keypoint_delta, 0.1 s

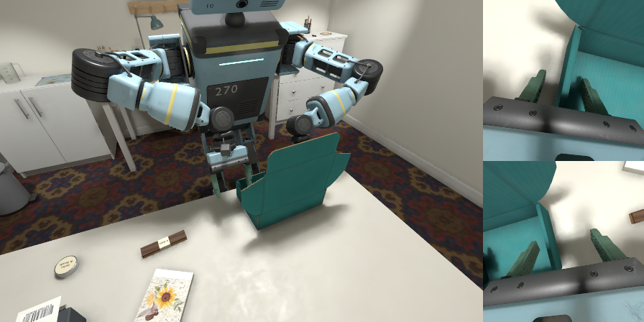R -34 478 477, 18 88 -43, -93 0 -37, 90. L 229 552 570, 21 87 -45, -91 0 -42, 60. Base. Camera 1391, -2 62 79, 100 2 0

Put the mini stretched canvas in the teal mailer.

R448490467508507505461508518 L503444499492505508490510512 B500500500
